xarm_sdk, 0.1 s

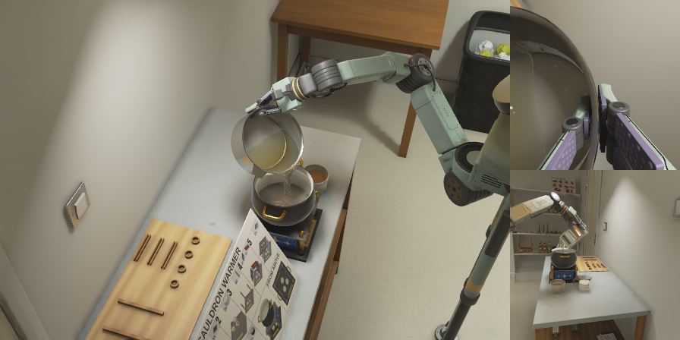R 820 223 389, 74 27 -62, 66 -46 59, 6. Base. Camera 147 1339 1506, 36 -59 -72, -86 -51 -1
arm.set_servo_cartesian([819.8, 223.4, 389.2, 136.3, -30.9, 81.5])
arm.set_gripper_position(42)
base.move(0.0, 0.0, 0.0)

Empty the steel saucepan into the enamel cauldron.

arm.set_servo_cartesian([814.9, 224.1, 396.2, 135.1, -30.9, 82.1])
arm.set_gripper_position(0)
